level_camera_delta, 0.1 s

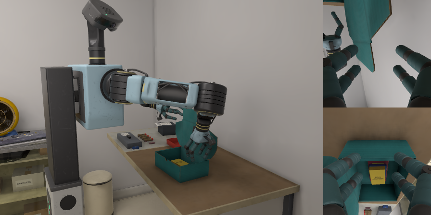R 155 421 1143, -13 97 22, -87 0 -49, 49, tips 19 -33 131, 19 33 131, -19 33 131, -19 -33 131. L 89 281 1415, 81 26 -52, 57 -13 81, 55, tips 19 35 131, 19 -36 131, -19 -36 131, -19 35 131. Base. Camera 541, 0 17 98, 100 1 0

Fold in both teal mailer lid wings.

R500508500500500500501t500500500i500500500m500500500r500500500 L500500501500500500486t500488500i500512500m500512500r500488500 B500500500
